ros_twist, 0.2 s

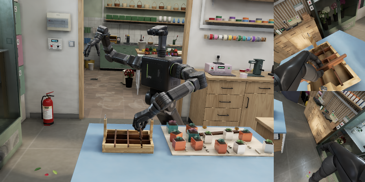R 326 -438 410, 0 0 -100, 100 0 0, 96, tips 15 -12 123, 21 106 124, 4 106 125, -13 107 122, -28 104 102. L 560 341 105, -15 -19 -97, -74 68 -2, 4, tips 15 -36 124, 23 -56 125, 6 -55 125, -10 -42 58, -22 -41 53. Base. Camera 1499 1213 657, -69 -67 -26, -71 71 5

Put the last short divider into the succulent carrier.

right_twist: {linear: {x: -0.003, y: 0.003, z: 0.002}, angular: {x: 0.00, y: 0.00, z: 0.00}}
right_gripper: {position: 0.096}
right_thumb: {thumb_x: 0.000, thumb_y: 0.000, thumb_z: 0.000}
right_index: {index_x: 0.000, index_y: 0.000, index_z: 0.000}
right_middle: {middle_x: 0.000, middle_y: 0.000, middle_z: 0.000}
right_ring: {ring_x: 0.000, ring_y: 0.000, ring_z: 0.000}
right_little: {little_x: 0.000, little_y: 0.000, little_z: 0.000}
left_twist: {linear: {x: -0.006, y: 0.017, z: -0.054}, angular: {x: -0.03, y: 0.01, z: 0.06}}
left_gripper: {position: 0.000}
left_thumb: {thumb_x: 0.000, thumb_y: 0.000, thumb_z: 0.000}
left_index: {index_x: 0.000, index_y: 0.000, index_z: 0.000}
left_middle: {middle_x: 0.000, middle_y: 0.000, middle_z: 0.000}
left_ring: {ring_x: 0.000, ring_y: 0.000, ring_z: 0.000}
left_little: {little_x: 0.000, little_y: 0.000, little_z: 0.000}
cmd_vel: {linear: {x: 0.000, y: 0.000}, angular: {z: 0.00}}
